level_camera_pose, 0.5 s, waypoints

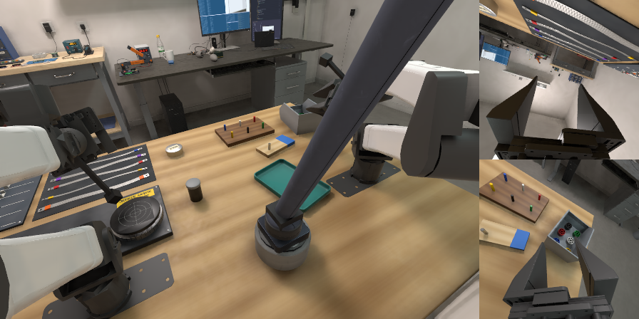R 206 259 636, -45 56 70, 49 -49 72, 54. L -368 276 427, -41 37 83, -86 15 -49, 75. Camera 385, -4 59 81, 100 6 0
R551565409455556570549451572054 L408569357459537583414515451075

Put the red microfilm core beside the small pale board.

R549562422470589536519469593035
